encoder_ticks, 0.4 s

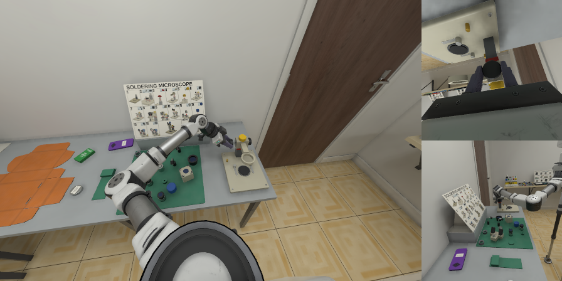R joints -49 70 85 101 78 65 -135, 747 -177 134, 0 -71 -71, 100 0 0, 38. Torso joints 636. Base. Camera 250 -10 679, 69 -9 -72, -13 -99 0
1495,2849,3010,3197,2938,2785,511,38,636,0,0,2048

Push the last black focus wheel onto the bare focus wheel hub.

1505,2849,3013,3195,2943,2777,504,28,636,0,0,2048
